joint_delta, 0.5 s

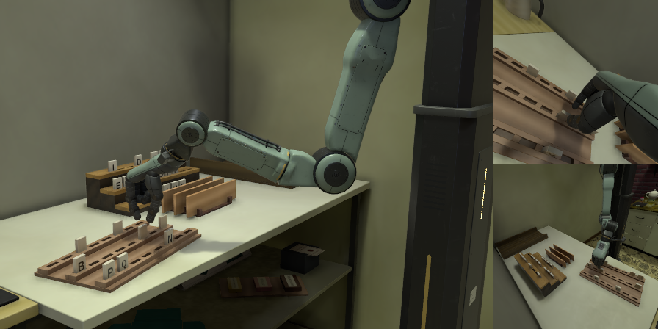R joints -40 7 106 -19 -78 28, 529 308 78, 5 1 -100, 99 16 5, 7, tips 19 38 148, 21 75 150, 8 52 89, -13 49 79. Torso joints 647. Base. Camera -456 1198 477, 59 -78 -20, -80 -60 1

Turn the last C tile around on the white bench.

R499497482505523500499t500501500i500498500m500500500r500500499 B500500500
